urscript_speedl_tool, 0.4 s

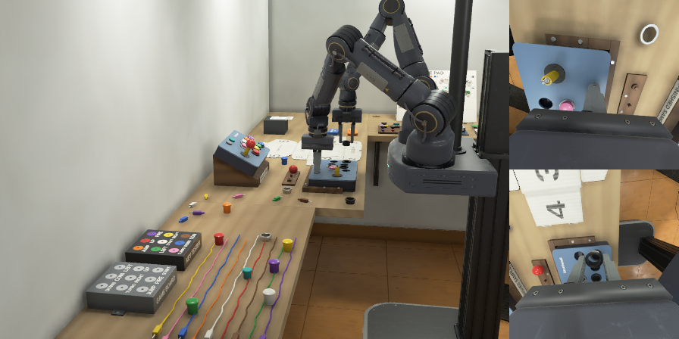R 347 511 2170, 0 100 0, 98 0 -20, 33. L 216 575 2000, -1 100 0, -98 -1 20, 0. Base. Camera 640, 0 28 96, 100 2 0

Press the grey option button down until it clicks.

speedl(in_tool([0.000, 0.000, 0.000, 0.00, 0.00, 0.00]), a=5) # right
rq_move(255) # right
speedl(in_tool([0.001, -0.001, 0.013, 0.00, 0.00, 0.00]), a=5) # left
rq_move(254) # left
set_base([0.000, 0.000, 0.000])
